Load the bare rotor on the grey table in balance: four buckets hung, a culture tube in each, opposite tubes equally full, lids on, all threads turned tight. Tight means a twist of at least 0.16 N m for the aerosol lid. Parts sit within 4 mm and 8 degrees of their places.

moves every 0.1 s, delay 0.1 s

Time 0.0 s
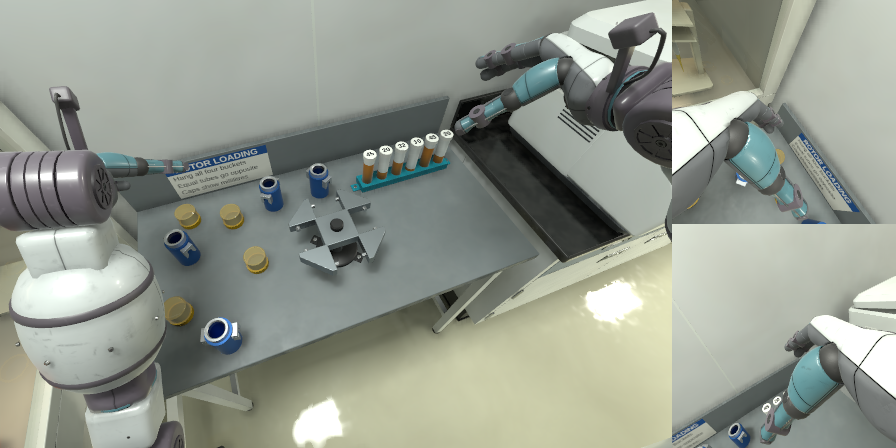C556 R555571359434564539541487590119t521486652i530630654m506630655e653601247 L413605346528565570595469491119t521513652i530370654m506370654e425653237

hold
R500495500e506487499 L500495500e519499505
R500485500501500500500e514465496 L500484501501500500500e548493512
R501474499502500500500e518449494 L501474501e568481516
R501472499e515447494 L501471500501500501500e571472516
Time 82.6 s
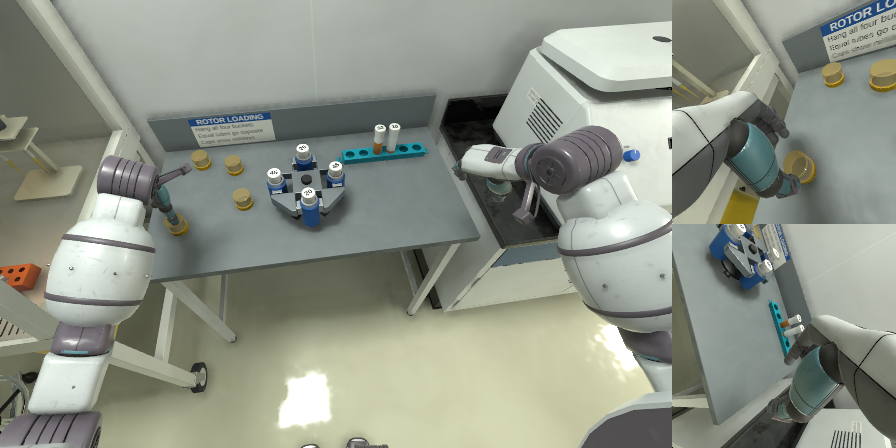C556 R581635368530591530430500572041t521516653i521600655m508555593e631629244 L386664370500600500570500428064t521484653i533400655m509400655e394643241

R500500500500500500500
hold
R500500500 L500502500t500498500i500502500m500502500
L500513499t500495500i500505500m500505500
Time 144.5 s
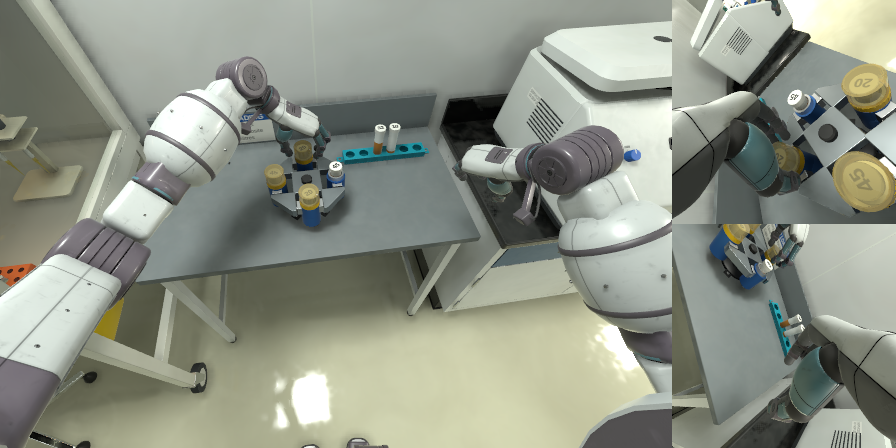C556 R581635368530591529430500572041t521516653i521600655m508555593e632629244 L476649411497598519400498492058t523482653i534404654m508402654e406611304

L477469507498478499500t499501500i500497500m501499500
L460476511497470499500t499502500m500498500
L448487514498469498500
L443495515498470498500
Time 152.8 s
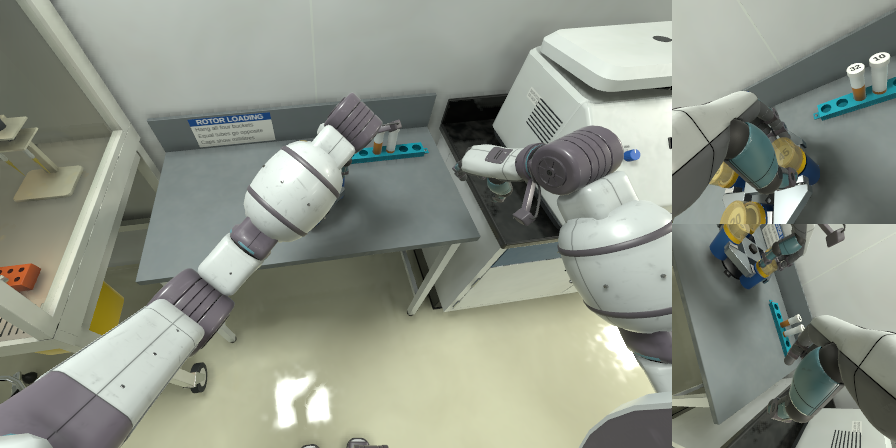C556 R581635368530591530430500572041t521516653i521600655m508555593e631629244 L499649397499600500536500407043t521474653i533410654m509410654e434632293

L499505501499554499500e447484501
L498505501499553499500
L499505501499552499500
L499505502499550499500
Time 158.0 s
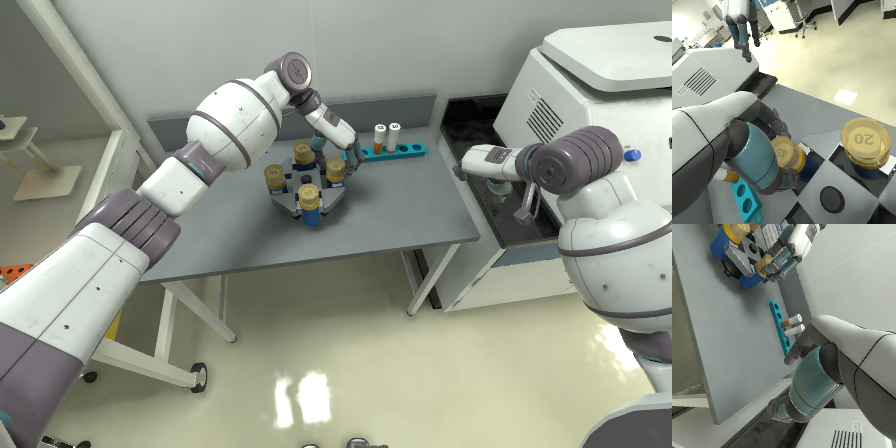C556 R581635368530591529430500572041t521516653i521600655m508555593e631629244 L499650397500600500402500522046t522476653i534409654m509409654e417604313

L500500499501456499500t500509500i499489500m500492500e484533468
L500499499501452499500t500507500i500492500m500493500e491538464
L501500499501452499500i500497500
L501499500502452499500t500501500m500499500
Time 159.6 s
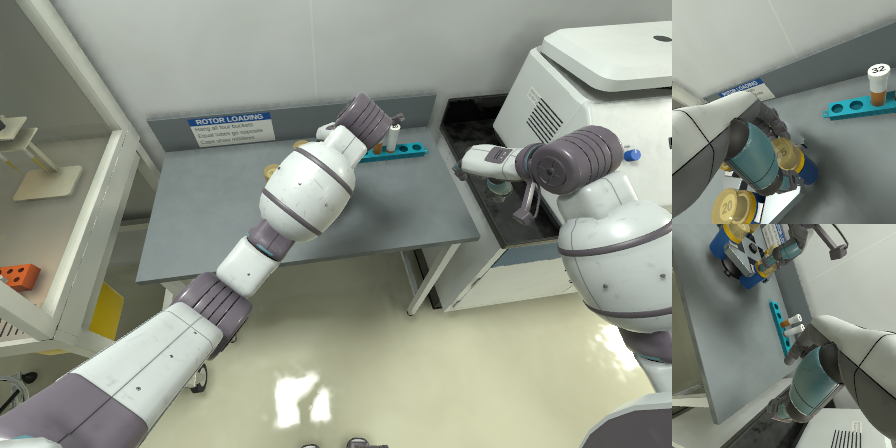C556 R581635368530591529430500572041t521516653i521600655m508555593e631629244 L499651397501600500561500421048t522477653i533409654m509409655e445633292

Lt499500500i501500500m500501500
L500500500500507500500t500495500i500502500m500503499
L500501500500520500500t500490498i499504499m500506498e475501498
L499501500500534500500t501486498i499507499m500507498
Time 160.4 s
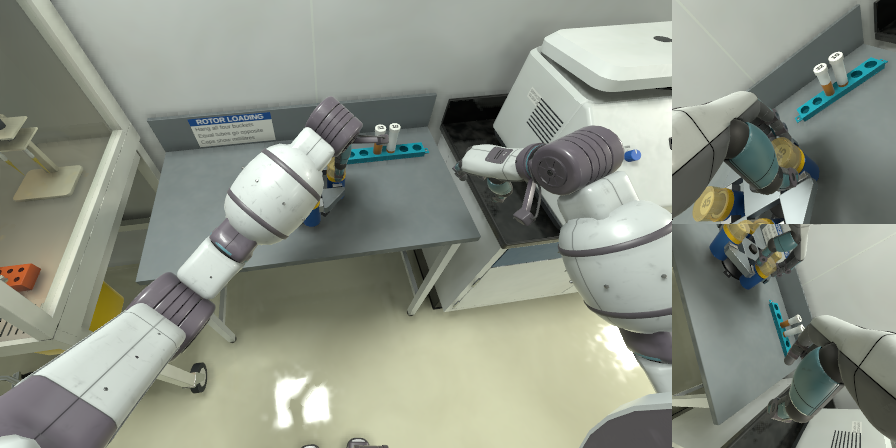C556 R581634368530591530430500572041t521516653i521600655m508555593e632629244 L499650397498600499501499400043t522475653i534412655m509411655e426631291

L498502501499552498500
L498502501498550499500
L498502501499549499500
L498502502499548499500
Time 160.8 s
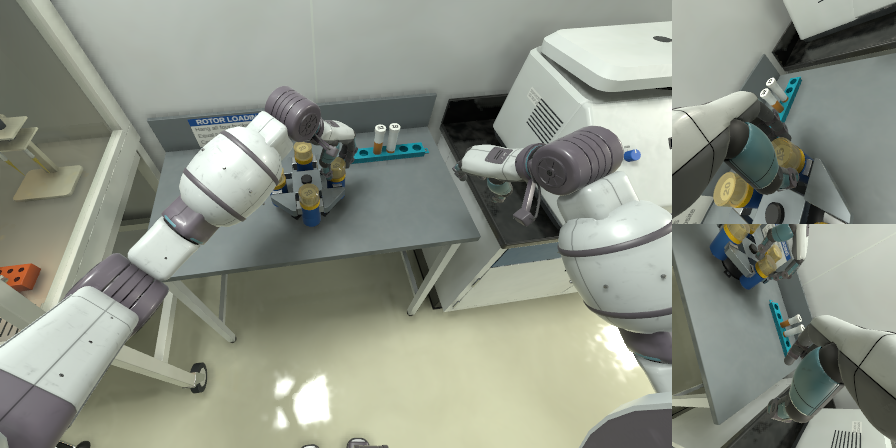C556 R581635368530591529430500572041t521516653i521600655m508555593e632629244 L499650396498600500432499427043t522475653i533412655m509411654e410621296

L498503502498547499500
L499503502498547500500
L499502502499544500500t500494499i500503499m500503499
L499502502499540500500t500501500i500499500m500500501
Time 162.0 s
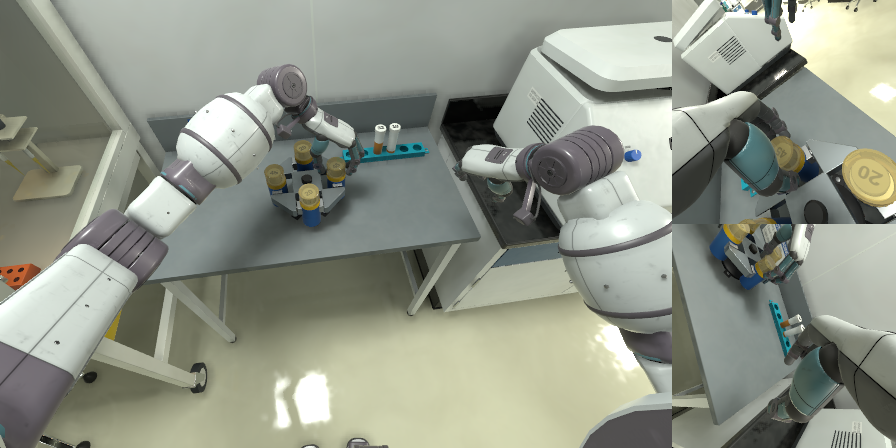C556 R582634368530591530430500572041t521516653i521600655m508555593e632629244 L499651397499600499402499483056t522481653i534404655m509404655e412611306

L501498500502453499500
L501500499502452499500
L501500499501451500500
L501500500501449500500
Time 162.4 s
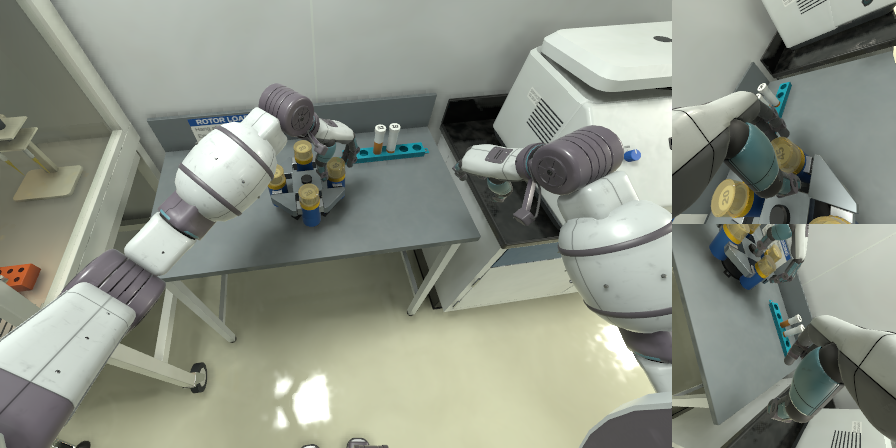C556 R581635368530591529430500572041t521516653i521600655m508555593e632629244 L499651397500600499435499424064t522484653i534400655m509400655e410623295

L502499501501446501500t500496500i500501500m500502500
L501500500501445501500t500493500i500505500m500505500
L502499500501446501500t500493500m500505500
L501499500501452502500i500505500m500506500
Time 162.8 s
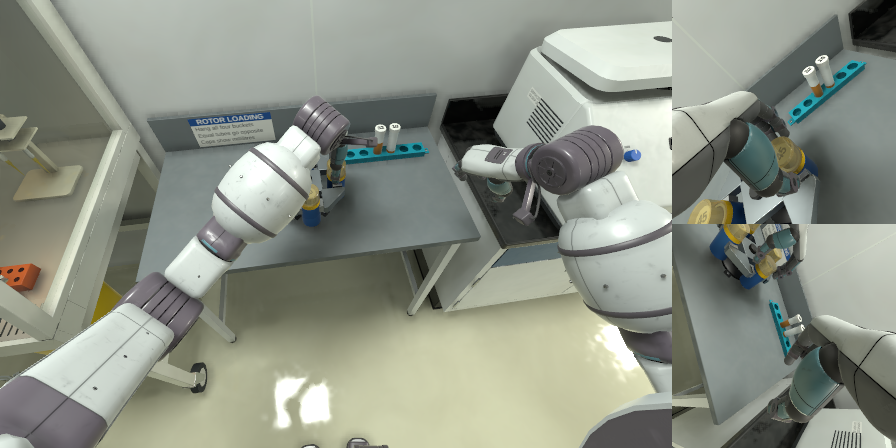C556 R581635368530591529430500572041t521516653i521600655m508555593e632629244 L499651397502600499507499400059t522481653i534402655m509402655e427632290

L502499499501460502500t500496500i500505500m500506500
L501500499501475502500i500505500m500506500e528498506
L501500499500490502500t500496500i500505500m500506500
L499500500t500501500i500505500m500500499
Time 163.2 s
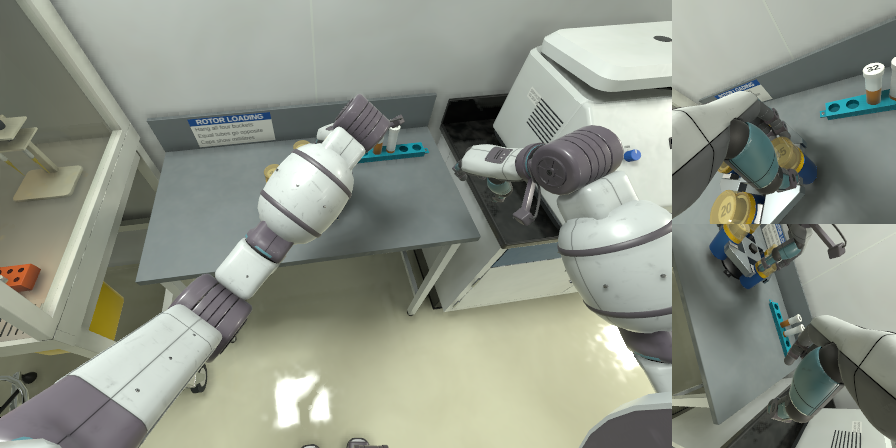C556 R581635368530591529430500572041t521516653i521600655m508555593e631629244 L499651396501600500560499420046t522475654i534408655m509409655e445634291

Lt500499499i500501499m500502499
Lt500492498i499503499m500504498
L501500500500509500500t501486498i499505499m499507499
L500500500500523500500t501486498i499507499m499507498
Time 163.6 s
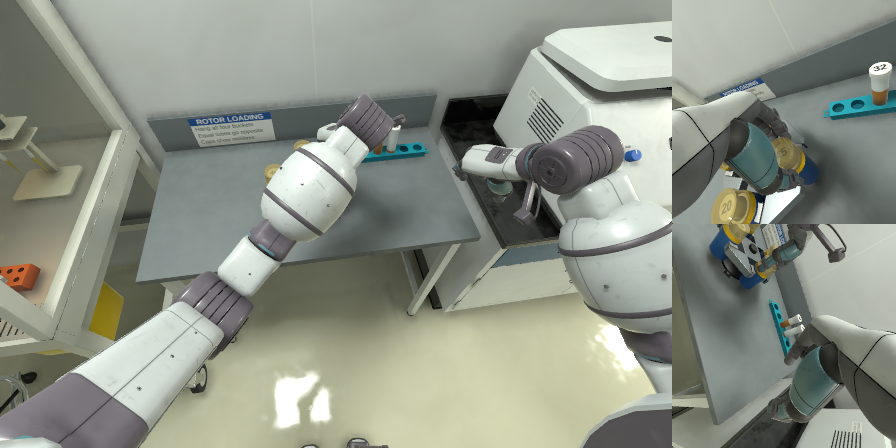C556 R581634368530591529430500572041t521516653i521600655m508555593e632629244 L499651396500600500561500421044t522475653i534410654m509410654e446633292

L499501500500537500500
L498501500500547500500t500486498m500507499e446495496
L498501500499553500500
L498502500499554499500
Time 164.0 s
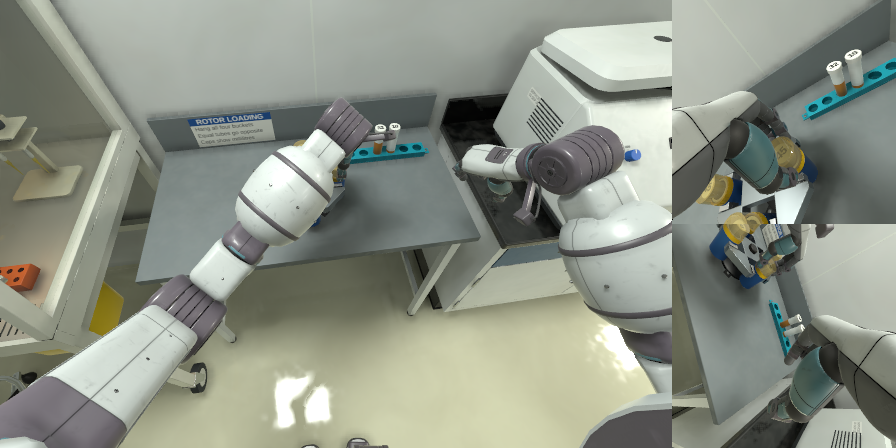C556 R581634368530591530430500572041t521516653i521600655m508555593e632629244 L499651397498600500507500400042t522474653i533411654m508411655e425631291

L499502500499553498500
L499502500499551499500
L499502501499550499500
L499502501499549498500
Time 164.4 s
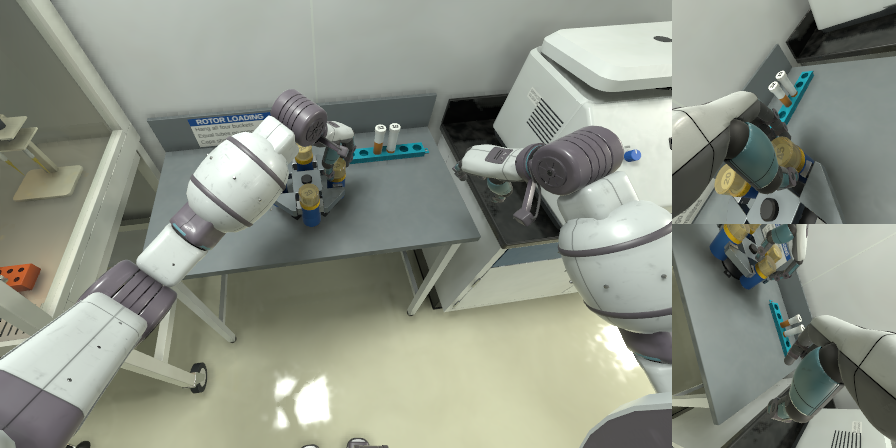C556 R581635368530591529430500572041t521516653i521600655m508555593e632629244 L499651396498600500443499418042t522473653i534411654m509411655e412624294

L498503501499547498500
L499503501499547499500
L500503501498547500500
L500503501498544500500
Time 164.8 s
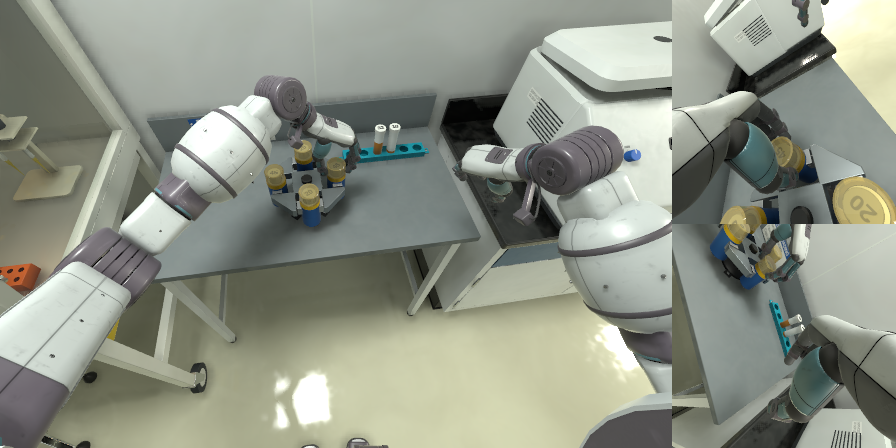C556 R581634368530591529430500572041t521516653i521600655m508555593e632629244 L499651397499600501403500474042t522473653i534411654m508411655e410613304

L500503501499538500500
L500502500499525500500t495487497m501506498
L500502500499511501500
hold
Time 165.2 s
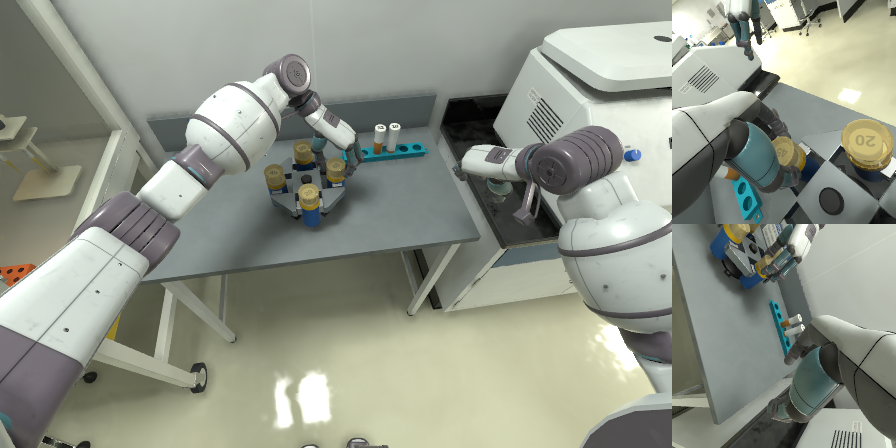C556 R581635368530591529430500572041t521516653i521600655m508555593e631629244 L499651397501600501403501525041t527473653i533411654m508413654e418605313

Lt491487497i500507499
L500500500500500500500
Lt490487497
hold
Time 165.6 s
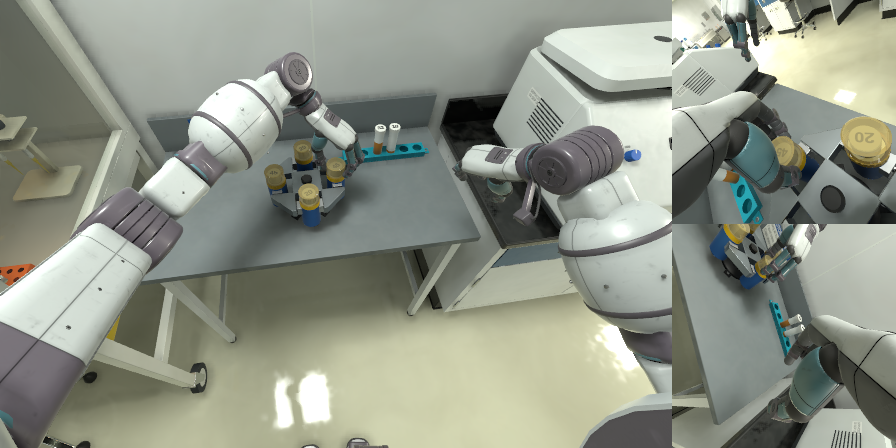C556 R581635368530591529430500572041t521516653i521600655m508555593e632629244 L499651397500600500403500526041t527473653i534410655m508412654e419604314

Lt489487497
Lt493489498
L500501500t495494499i500503499m501503499
L500502499499503500500t501500500i500499500m500499500
hold
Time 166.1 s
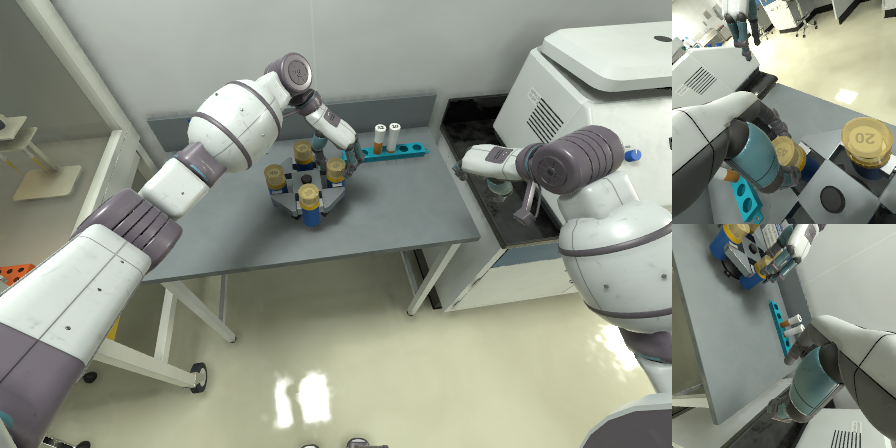C556 R581634368530591529430500572041t521516653i521600655m508555593e632629244 L499651397500600500403500526042t526474653i534410654m508412654e419604314

L500502499t500501500m500499500
Li500499500m500499500
Lt499501500i500498500m500498500
L500499500t499505500i500495500m500494500
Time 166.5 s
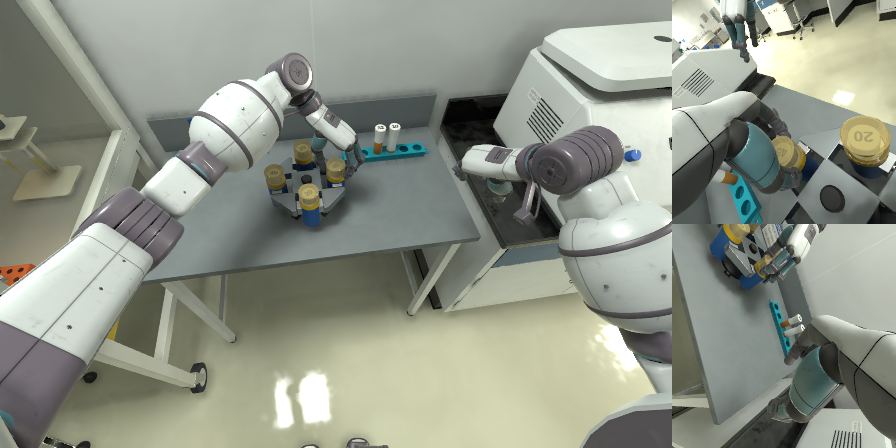C556 R581635368530591529430500572041t521516653i521600655m508555593e632629244 L499651397500600500404500528046t527476653i534409655m508410654e419604314

L500496500t496509500i500493500m501490500
L500486500501496500500t496506500i500495500m501493500
L499475499503490500500t496500500i500501500m501500500
L496466499505480499500t498500500i500499500m500499500
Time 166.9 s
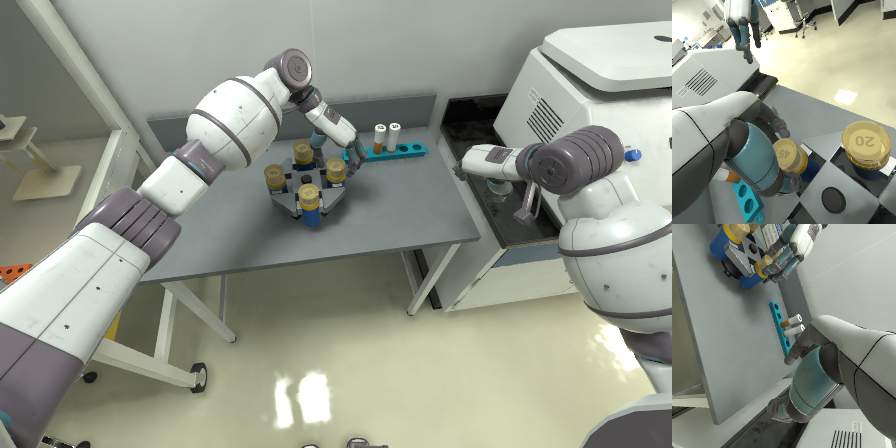C556 R581635367530591529430500572041t521516653i521600655m508555593e632629244 L499647397500600501403500524060t523483653i534402655m509401654e418604314

L491462499507469499500t499504500i500495500m500496500
L484463499509463499500t499506500i500494500m500494500
L479468499509462500500
L473475500509461501500
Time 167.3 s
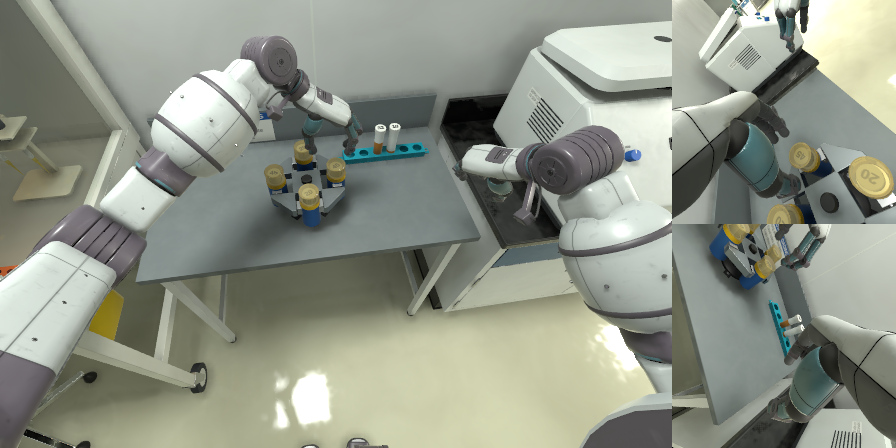C556 R581634368530591530430500572041t521516653i521600655m508555593e632629244 L494632397497599511402499479067t521486654i534398655m509398654e405606307

L467482502509461503500
L460489503508461505500
L455495504507461506500
L451499504506461507500
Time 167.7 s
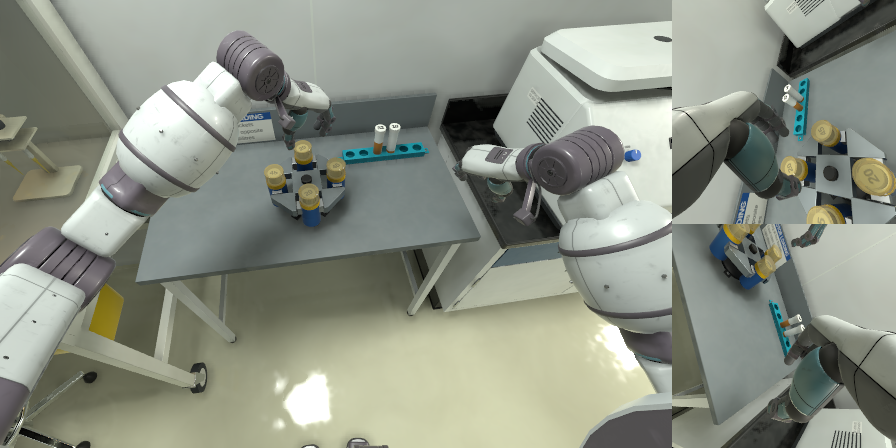C556 R581634368530591529430500572041t521516653i521600655m508555593e632629244 L478625398483597516430500429069t521487654i534397655m509397654e394609298

L449501505505461508500
L450500506504462509500
L453501506502464509500
L461502505501470508500
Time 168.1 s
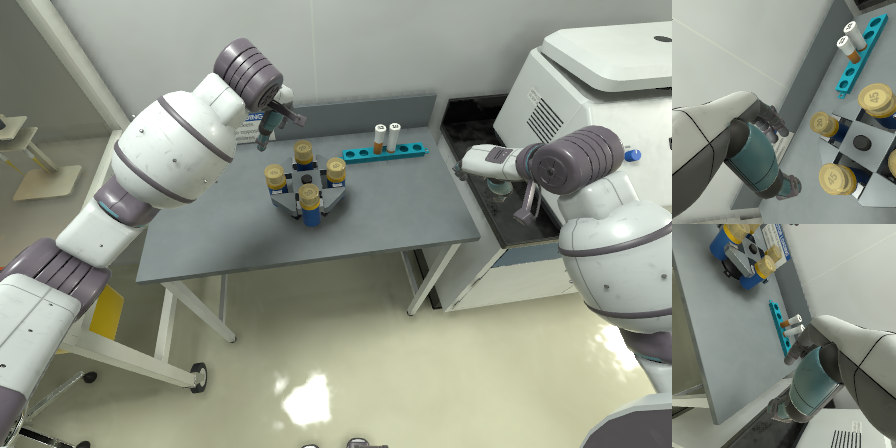C556 R581634368530591529430500572041t521516653i521600655m508555593e632629244 L457624399466594508479500402069t521487653i534397655m509397654e392611295

L471502503500477507500
L483502502500486505500
hold
L499501500
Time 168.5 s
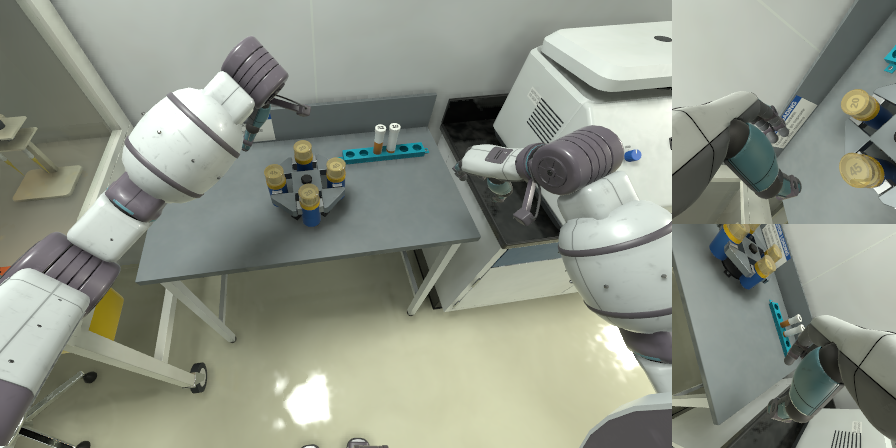C556 R581634368530591529430500572041t521516653i521600655m508555593e632629244 L445624400459591498508501400069t521487653i534397655m509397654e395611297

hold
hold
hold
hold
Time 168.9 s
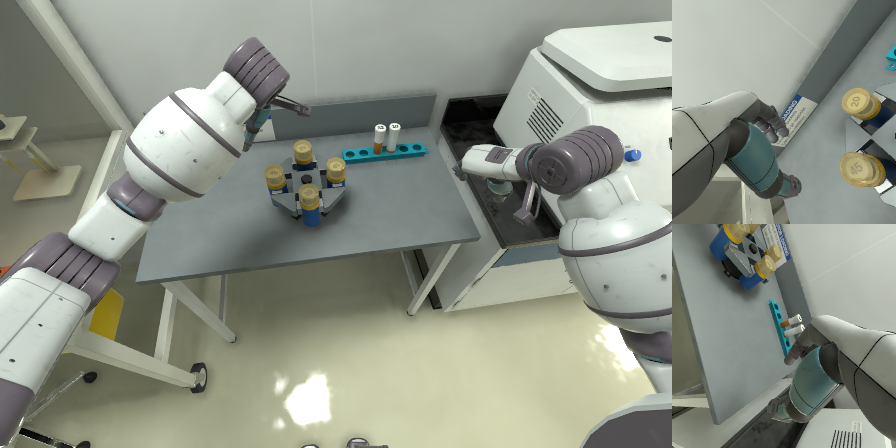C556 R581634368530591529430500572041t521516653i521600655m508555593e632629244 L445625400458591497507500400069t521487653i534397655m509397654e395611297

hold
hold
hold
hold
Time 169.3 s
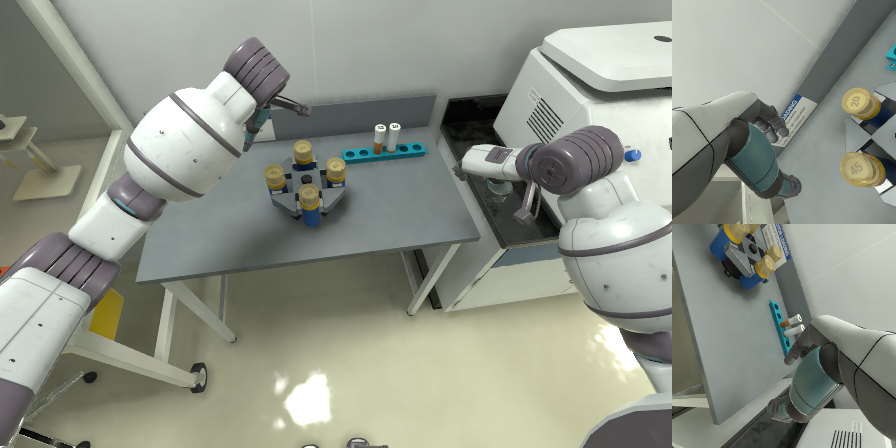C556 R581634368530591529430500572041t521516653i521600655m508555593e632629244 L445625400458591497507500400069t521487653i534397655m509397654e395611298

done
